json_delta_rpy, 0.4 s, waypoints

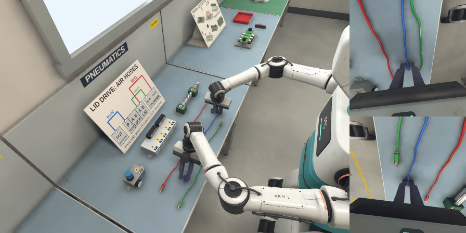R 553 -238 16, -1 -36 -93, 100 -3 0, 15. L 565 210 16, 1 37 -93, -100 3 -1, 24. Base. Camera 355 599 932, 34 -57 -75, -89 -44 -7

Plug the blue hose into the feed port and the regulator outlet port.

{"right": {"position": {"x": 0.0, "y": 0.0, "z": 4.0}, "rotation": {"roll": 0.3, "pitch": 0.0, "yaw": 0.0}, "grip": 0.00}, "left": {"position": {"x": 0.1, "y": 0.0, "z": 4.5}, "rotation": {"roll": -0.2, "pitch": 0.0, "yaw": 0.0}, "grip": 0.00}}
